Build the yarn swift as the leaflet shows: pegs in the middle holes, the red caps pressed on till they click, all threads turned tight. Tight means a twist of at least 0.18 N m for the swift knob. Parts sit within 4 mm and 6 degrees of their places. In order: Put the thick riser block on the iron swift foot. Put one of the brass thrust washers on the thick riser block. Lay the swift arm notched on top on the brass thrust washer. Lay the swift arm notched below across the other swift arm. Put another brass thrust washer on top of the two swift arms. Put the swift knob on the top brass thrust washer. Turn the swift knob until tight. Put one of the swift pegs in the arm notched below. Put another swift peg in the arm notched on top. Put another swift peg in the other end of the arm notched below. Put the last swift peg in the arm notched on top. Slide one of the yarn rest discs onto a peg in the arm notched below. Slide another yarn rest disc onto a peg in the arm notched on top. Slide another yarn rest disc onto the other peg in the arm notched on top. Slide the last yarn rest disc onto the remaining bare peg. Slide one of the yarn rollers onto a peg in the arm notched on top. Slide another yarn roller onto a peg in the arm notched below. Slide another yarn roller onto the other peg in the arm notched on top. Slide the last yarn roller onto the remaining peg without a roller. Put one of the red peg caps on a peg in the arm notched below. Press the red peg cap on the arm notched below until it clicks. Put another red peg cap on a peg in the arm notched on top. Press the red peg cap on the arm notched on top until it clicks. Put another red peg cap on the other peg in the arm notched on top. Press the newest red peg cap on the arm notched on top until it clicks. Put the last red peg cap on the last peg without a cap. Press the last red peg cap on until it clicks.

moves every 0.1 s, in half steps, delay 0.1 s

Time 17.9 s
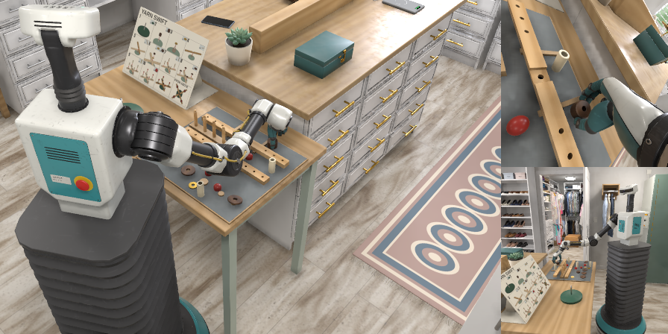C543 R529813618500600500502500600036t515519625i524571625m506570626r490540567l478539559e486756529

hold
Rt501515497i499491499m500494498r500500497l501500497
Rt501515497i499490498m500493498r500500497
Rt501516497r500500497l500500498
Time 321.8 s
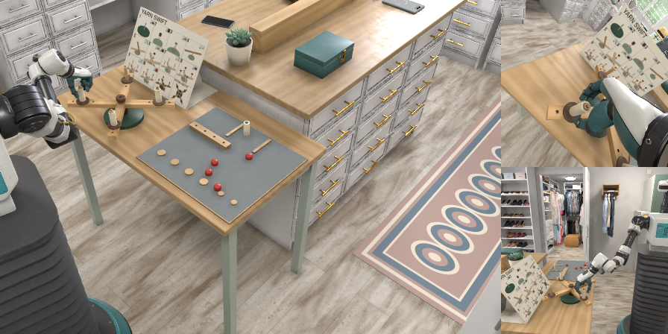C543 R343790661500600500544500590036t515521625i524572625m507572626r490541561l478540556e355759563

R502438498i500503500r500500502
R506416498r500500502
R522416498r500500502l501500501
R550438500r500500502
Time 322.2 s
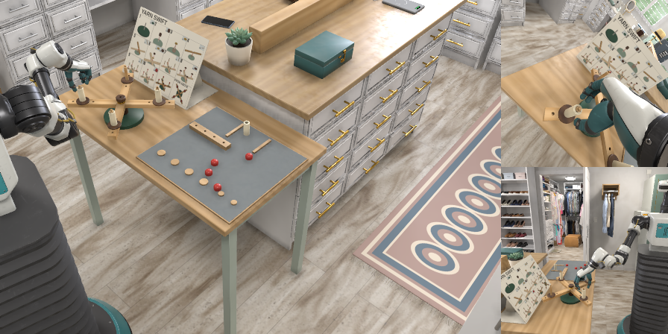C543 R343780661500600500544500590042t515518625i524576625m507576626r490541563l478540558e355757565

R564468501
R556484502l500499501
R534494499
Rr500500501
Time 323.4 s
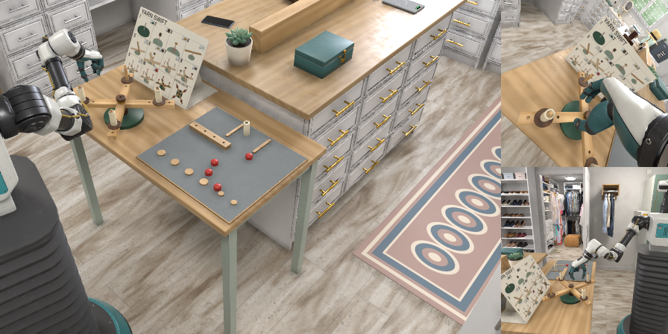C543 R357772662500600500544500590043t515518625i524576625m507576626r490541566l479539560e366755568

R506500500 B500473462
B500465450
B500458441
B499453435
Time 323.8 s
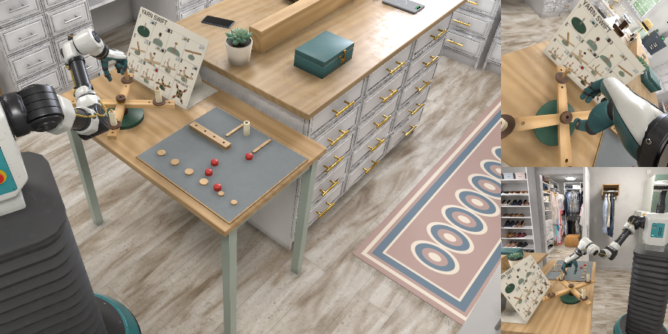C543 R384772664500600500553500585043t515518625i524576625m507576626r490541566l479539560e385755569

B499451431
B499451430
B499452431
B499454435
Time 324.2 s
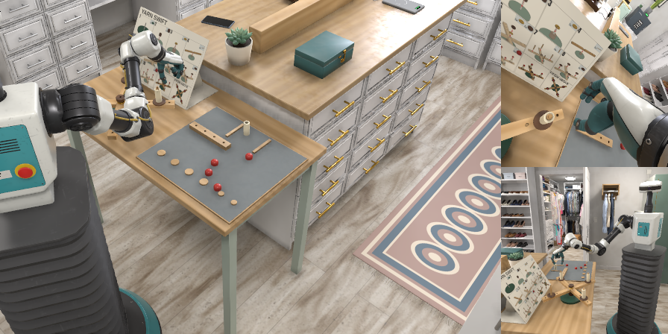C543 R438772659500600500569500572043t515518625i524576625m507576626r490541566l479539560e419755566

B499460443
B499467453
B500475465
B500483477
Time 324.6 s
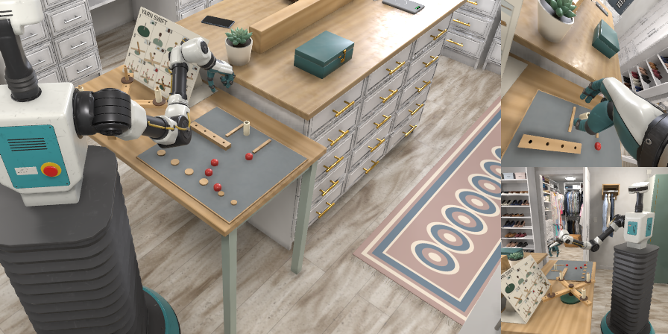C543 R483772646499600500580500559043t515518625i524576625m507576626r490541566l479539560e447755558

hold
hold
hold
hold
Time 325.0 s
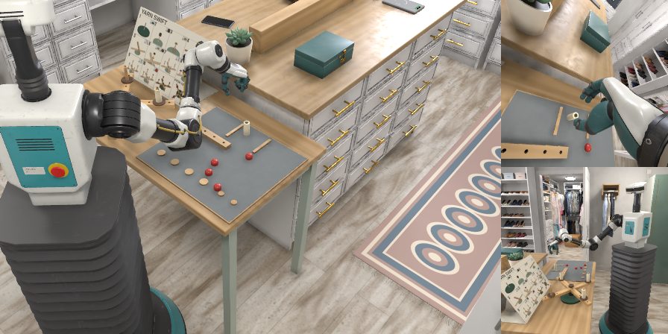C543 R492772642500600500583500556043t515518625i524576625m507576626r490541566l479539560e453755556

hold
hold
hold
hold
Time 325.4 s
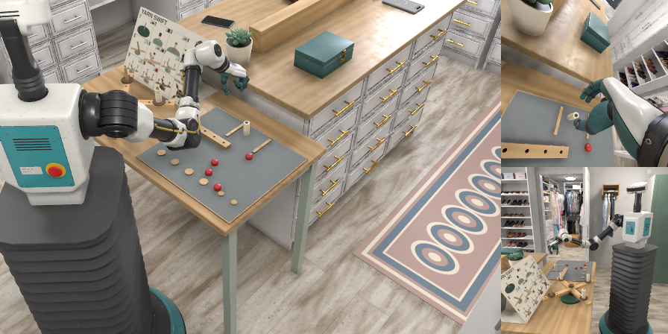C543 R492772642500600500583500556043t515518625i524576625m507576626r490541566l479539560e454755556

hold
hold
hold
R511514491500502500500
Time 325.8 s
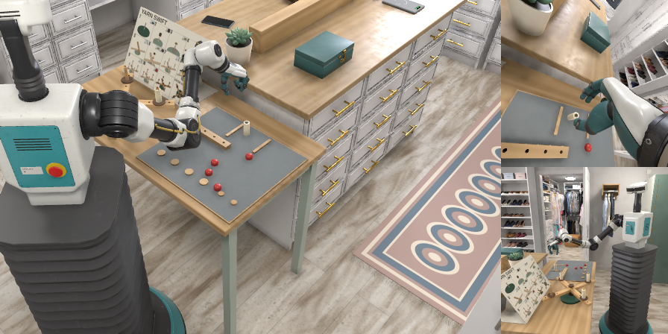C543 R492772642500600500583500556043t515518625i524576625m507576626r490541566l479539560e453755556

R525534484500506500500
R538556477500508500500
R546566474500510500500
R546568474500510500500
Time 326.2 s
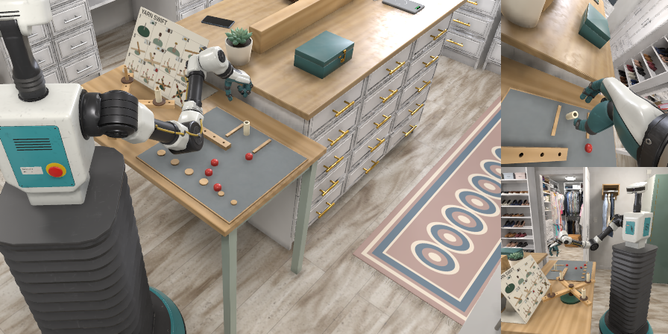C543 R496779640500600500585500553043t515518625i524576625m507576626r490541566l479539560e456756552

R536562477502508500500
R521546486
R507534491
R498516498
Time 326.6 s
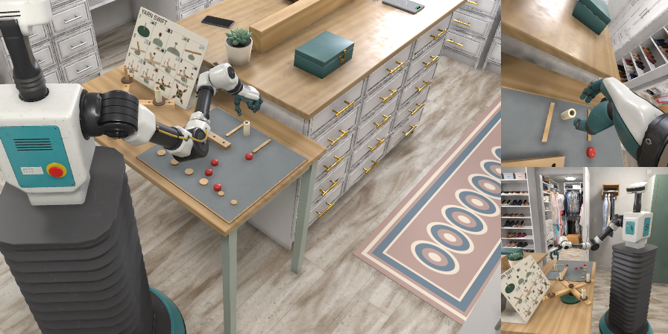C543 R505792636500600500587500549043t515518625i524576625m507576626r490541566l479539560e459758547

hold
hold
hold
hold
R498520496t500506500i500495500m500494500
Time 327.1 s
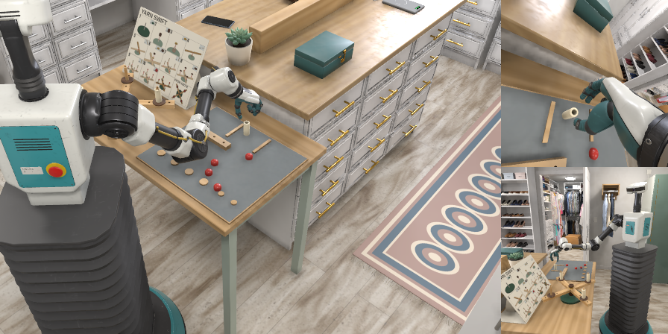C543 R505795636500600500587500549043t515518625i524576625m507576626r490541566l479539560e459759547

R498544496498500498500
R496558496i500495500m500494500
R498550498t500505500i500495500m500494500
R498540498t500504500i500495500m500494500
